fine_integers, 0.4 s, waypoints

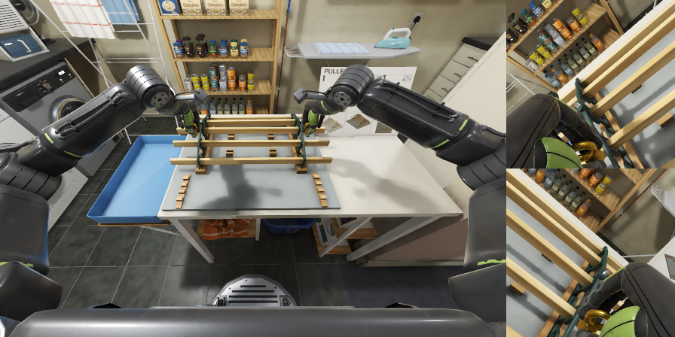R 571 -184 186, -1 1 -100, 100 8 -1, 10, tips 15 34 124, 22 58 125, 4 60 125, -13 55 121, -28 57 109. L 566 198 188, 0 0 -100, -100 5 0, 11, tips 15 -34 125, 22 -60 125, 3 -61 126, -13 -54 121, -28 -57 110. Base. Head 0 50. Camera 102 0 547, 64 0 -77, 0 -100 0
57065,-18447,18631,-21171,-23000,-80,1030,1501,3383,12357,2172,5776,12511,377,6050,12538,-1288,5460,12113,-2780,5664,10893,56641,19843,18782,21615,-22778,32,1083,1526,-3439,12458,2153,-5953,12541,350,-6091,12565,-1272,-5436,12131,-2764,-5684,10960,0,0,0,-5,8703

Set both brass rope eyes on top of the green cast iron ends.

57702,-18963,18810,-21945,-22427,-67,0,1579,4481,11997,2094,5119,12292,426,5503,12387,-1287,5465,12111,-2781,5658,10895,57229,20299,18990,22346,-22089,31,0,1638,-4824,12036,2021,-5205,12326,454,-5592,12353,-1273,-5430,12133,-2769,-5678,10961,-4,-2,0,-2,8704
